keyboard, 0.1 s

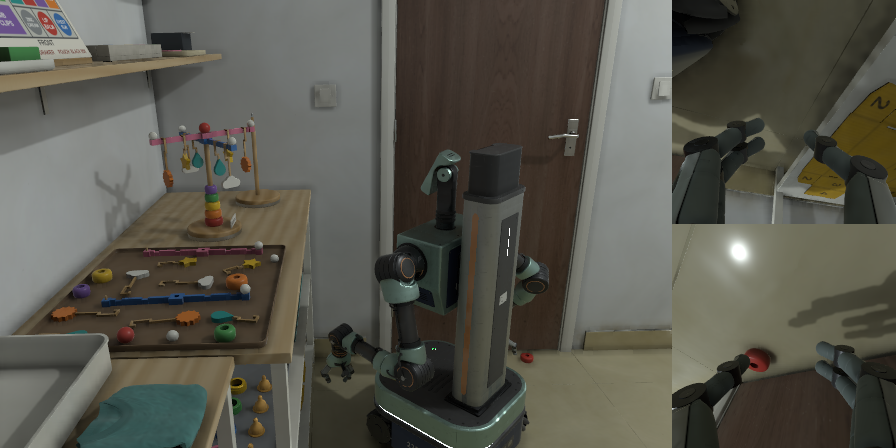R 725 1319 2023, 43 88 22, -79 25 56, 72, tips 0 -46 146, 12 43 147, -12 43 147. L -22 1193 1671, -9 95 29, -96 0 -29, 42, tips 0 30 145, 12 -29 146, -12 -29 147. Base. Camera 1390, -1 33 94, 100 2 0

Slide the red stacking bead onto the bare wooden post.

R> d26 f1 w2 i3 e5 j1 x1 thumb 0 -4 0 index 0 4 0 middle 0 4 0
